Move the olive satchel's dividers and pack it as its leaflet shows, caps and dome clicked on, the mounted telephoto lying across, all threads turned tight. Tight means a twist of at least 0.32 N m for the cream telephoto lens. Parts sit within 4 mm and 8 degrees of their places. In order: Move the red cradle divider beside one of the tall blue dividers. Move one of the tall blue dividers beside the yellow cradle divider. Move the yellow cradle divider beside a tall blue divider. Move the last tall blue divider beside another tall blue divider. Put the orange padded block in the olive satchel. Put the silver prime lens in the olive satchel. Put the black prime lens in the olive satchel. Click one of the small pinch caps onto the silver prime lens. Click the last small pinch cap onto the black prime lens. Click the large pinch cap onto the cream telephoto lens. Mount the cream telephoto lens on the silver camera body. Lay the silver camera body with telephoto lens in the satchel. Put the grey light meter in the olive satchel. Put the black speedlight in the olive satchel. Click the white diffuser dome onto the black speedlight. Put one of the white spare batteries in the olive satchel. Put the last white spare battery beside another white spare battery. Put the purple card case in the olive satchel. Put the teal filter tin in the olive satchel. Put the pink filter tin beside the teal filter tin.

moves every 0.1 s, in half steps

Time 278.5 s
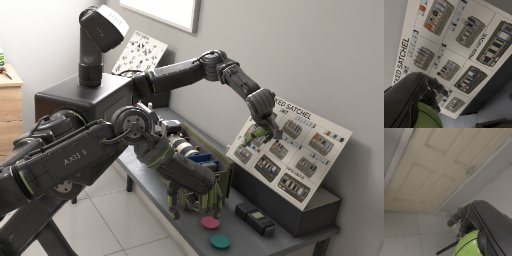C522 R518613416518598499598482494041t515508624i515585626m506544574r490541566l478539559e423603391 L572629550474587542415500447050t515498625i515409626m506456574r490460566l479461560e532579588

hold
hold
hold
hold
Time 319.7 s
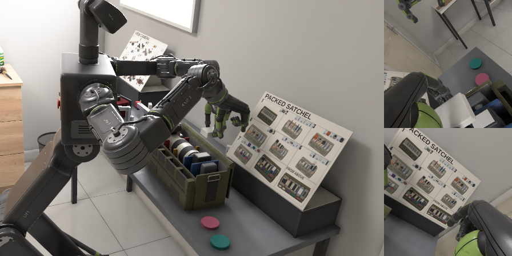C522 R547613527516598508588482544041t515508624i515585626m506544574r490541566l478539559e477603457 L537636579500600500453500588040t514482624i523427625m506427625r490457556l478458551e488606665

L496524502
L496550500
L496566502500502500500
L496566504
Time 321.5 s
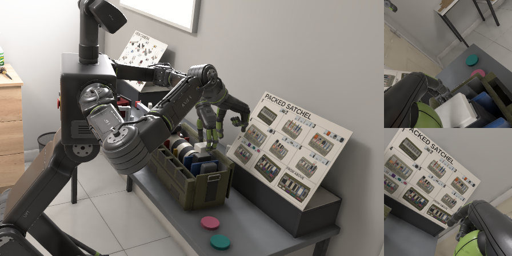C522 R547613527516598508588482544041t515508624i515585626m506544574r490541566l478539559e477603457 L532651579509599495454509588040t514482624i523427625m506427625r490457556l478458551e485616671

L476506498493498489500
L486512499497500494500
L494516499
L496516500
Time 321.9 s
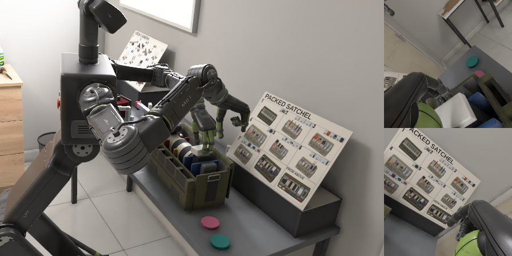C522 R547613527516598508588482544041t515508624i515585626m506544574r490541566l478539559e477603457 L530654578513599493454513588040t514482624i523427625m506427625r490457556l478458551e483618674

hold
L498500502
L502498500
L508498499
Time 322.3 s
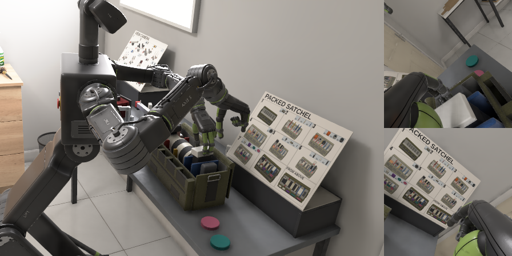C522 R547613527516598508588482544041t515508624i515585626m506544574r490541566l478539559e477603457 L530654578513599493454513588040t514482624i523427625m506427625r490457556l478458551e483619674

L508500499501500506500
L506502499505500512500
L504502498507500515500
L500502498507500515500
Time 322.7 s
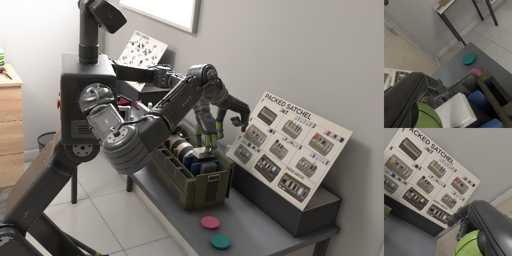C522 R547613527516598508588482544041t515508624i515585626m506544574r490541566l478539559e477603457 L532655578504600497453505588040t514482624i523427625m506427625r490457556l478458551e485618670

L496500502
L494500503
L494508503500500500500
L496514502
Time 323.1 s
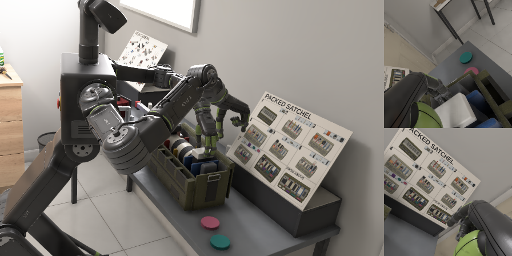C522 R547613527516598508588482544041t515508624i515585626m506544574r490541566l478539559e477603457 L531656578502600497453503588040t514482624i523427625m506427625r490457556l478458551e486618669

L496516502
L496522502
L496526504
L496528504
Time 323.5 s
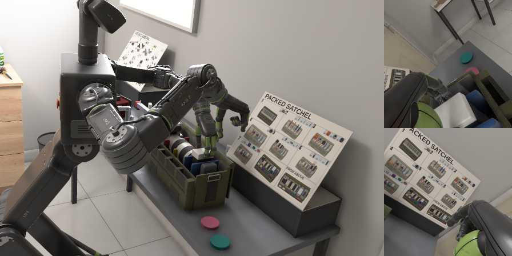C522 R547613527516598508588482544041t515508624i515585626m506544574r490541566l478539559e477603457 L531657577502600497453504588040t514482624i523427625m506427625r490457556l478458551e486618669

hold
L496526504
L496516504
L496506504
L496496504
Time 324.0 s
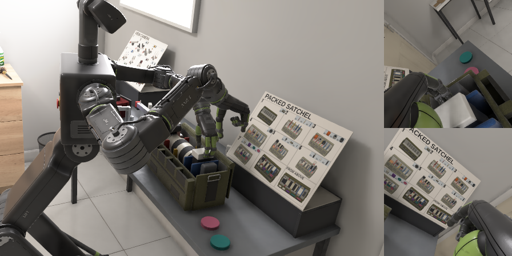C522 R547613527516598508588482544041t515508624i515585626m506544574r490541566l478539559e477603457 L531657577502600498453503588040t514482624i523427625m506427625r490457556l478458551e486618669

L496488504
L496482502
L498478500
L504480504
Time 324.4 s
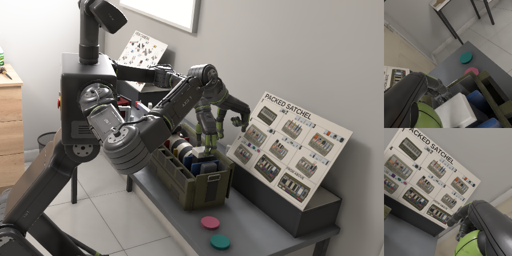C522 R547613527516598508588482544041t515508624i515585626m506544574r490541566l478539559e477603457 L531655578501600498453502588040t514482624i523427625m506427625r490457556l478458551e486617669

L511482509
hold
L502492504
L498494502
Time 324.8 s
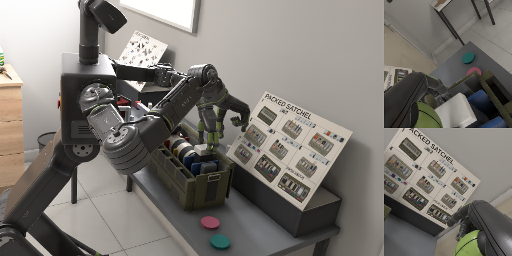C522 R547613527516598508588482544041t515508624i515585626m506544574r490541566l478539559e477603457 L533653579501600498453502588040t514482624i523427625m506427625r490457556l478458551e486616669

hold
hold
L490504497502504500500
L482512494504506502500
L484514495
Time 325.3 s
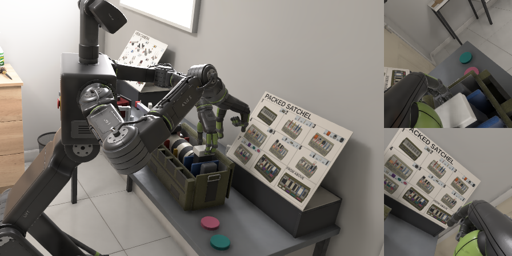C522 R547613527516598508588482544041t515508624i515585626m506544574r490541566l478539559e477603457 L531654578500600500455501589040t514482624i523427625m506427625r490457556l478458551e486617669

L492510497
hold
hold
hold
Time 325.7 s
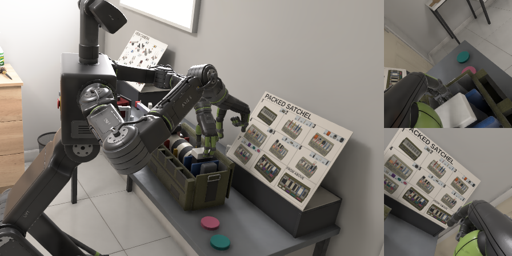C522 R547613527516598508588482544041t515508624i515585626m506544574r490541566l478539559e477603457 L531656578500600500455500589040t514482624i523427625m506427625r490457556l478458551e486618668

L496498502t503465489i499519495m500517494
Lt501489499i500506499m500505499
Lt500501500i500499500m500499500
Lt500503500i499496500m500497500
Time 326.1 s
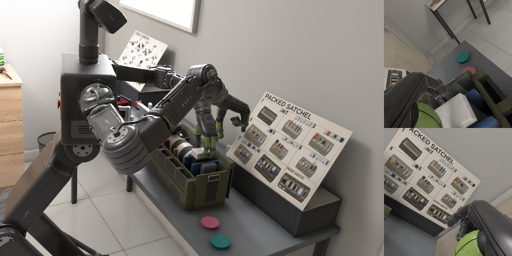C522 R547613527516598508588482544041t515508624i515585626m506544574r490541566l478539559e477603457 L531656578500600500455500589043t514485625i523427625m506426625r490457556l478458551e486618668

Lt500505499i499494500m500495500r500500501
Lt500507499i500490500m500490500r500501502l500501501
Lt501504500i501495500m500492500r500502506l501502503
Lt501500500i501499500m500498500r500501504l501502505
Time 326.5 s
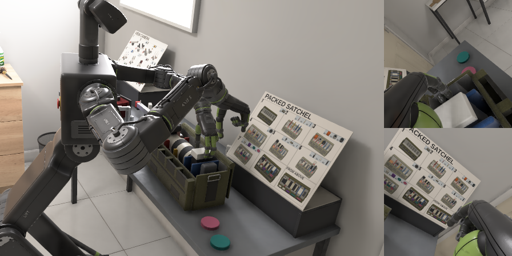C522 R547613527516598508588482544041t515508624i515585626m506544574r490541566l478539559e477603457 L531656578500600500455500589058t514491624i523417626m506417625r490458558l478459552e486618668

L498496502t501497500r500503505l501501503
L498482502r500502504l501501505e504482496
L498468500t500498500
L498458502l500501504
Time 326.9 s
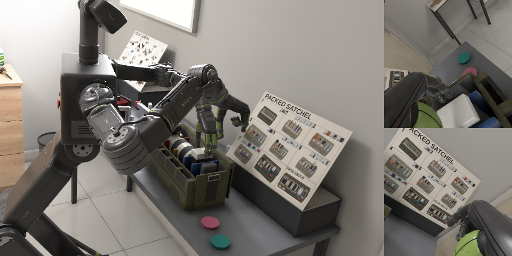C522 R547613527516598508588482544041t515508624i515585626m506544574r490541566l478539559e477603457 L531654578500600500455500589054t515488624i523419626m506419625r490461563l479461557e487615668

L498458502r500499501l500500502
L498470502r500499501
Lr500499501
L498498500500502500500
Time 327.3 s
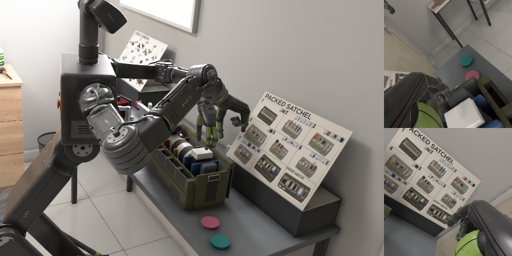C522 R547613527516598508588482544041t515508624i515585626m506544574r490541566l478539559e477603457 L531647578500600500455500589054t515487624i523419626m506419625r490460565l478461560e487612668

Lr500500501
L496498502
hold
L496502502
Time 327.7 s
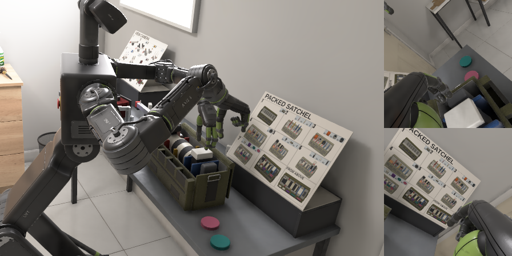C522 R547613527516598508588482544041t515508624i515585626m506544574r490541566l478539559e477603457 L531648578500600500456500590054t515487624i523419626m506419625r490460566l478461560e487612668

L496518502
L494534501
L494534501500500502500
L496524504
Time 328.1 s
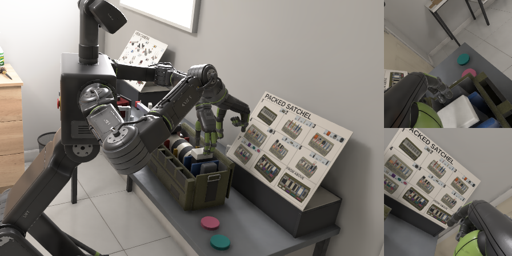C522 R547613527516598508588482544041t515508624i515585626m506544574r490541566l478539559e477603457 L530653578499600500456500590054t515487624i523419626m506419625r490460566l478461560e487615668

L498518502
L498516502
hold
L498502502
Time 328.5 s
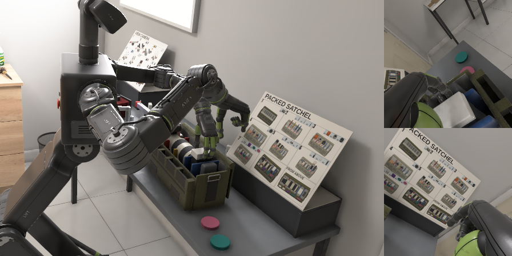C522 R547613527516598508588482544041t515508624i515585626m506544574r490541566l478539559e477603457 L530657578499600500456500590054t515487624i523419626m506419625r490460566l478461560e486617668

hold
hold
Lt500495500i500505500m500505500
hold
Lt500495500i500505500m500505500
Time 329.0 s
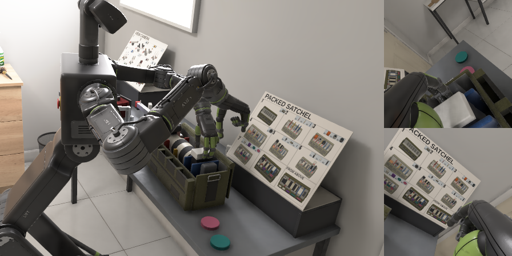C522 R547613527516598508588482544041t515508624i515585626m506544574r490541566l478539559e477603457 L530657578499600500456500590046t515484624i523423626m506423625r490460566l478461560e486618668

Lt500496500i500505500m500505500
Lt500501500i501500500m501502500
Lt501482497i500509498m500508497r500499499l501500499
Lt503464490i498517496m500516495r500500497l501500497
Lt505453482i497523494m499522492
Li498523494r500500497
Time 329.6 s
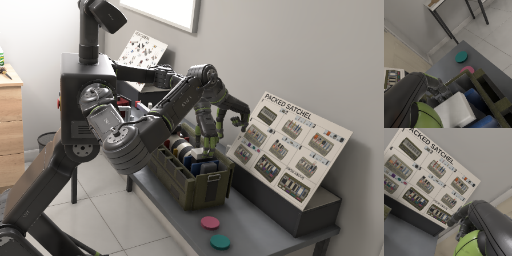C522 R547613527516598508588482544041t515508624i515585626m506544574r490541566l478539559e477603457 L530657578499600500456500590041t515481624i523425625m506425625r490460564l479461557e486618668

Lt505454481i498526493m499524491r500500497l501500498
Ll501500498
Lr500500497l500500498
Lr500500497l500500498
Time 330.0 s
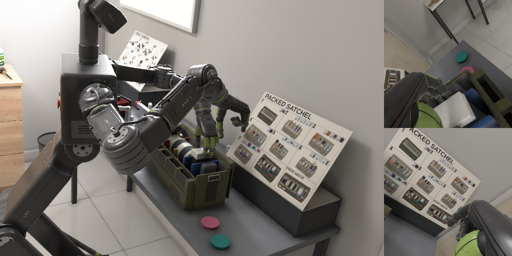C522 R547613527516598508588482544041t515508624i515585626m506544574r490541566l478539559e477603457 L530657578499600500456500590040t515481624i524425625m506425625r490460561l479461555e486618668

L496496502
L496492502r500499498l500499498
L498490502
L502490502
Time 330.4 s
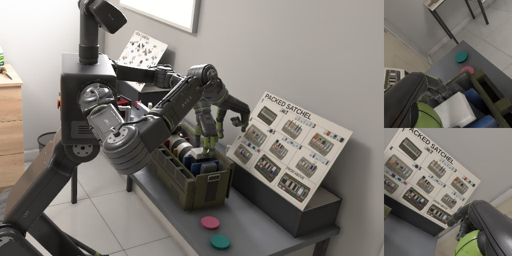C522 R547613527516598508588482544041t515508624i515585626m506544574r490541566l478539559e477603457 L530656578499600500456500590040t515481624i524426625m506426625r490460558l479460553e486617669

L502496504500498498500t505454480r500499499l500499499
L500502504
L498504502
Lr499499499l500499499
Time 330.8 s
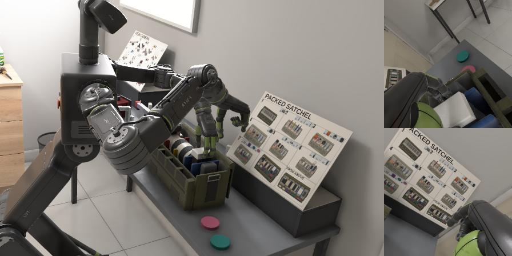C522 R547613527516598508588482544041t515508624i515585626m506544574r490541566l478539559e477603457 L531657578500600500455500589040t515481624i524425626m506425625r490459557l478459552e486617669

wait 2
Lt503466489i498518496m500517495
Lt501490498i499505499m500505499
Lt500501500i500499500m500499500
Lt500503500i500497500m500497500
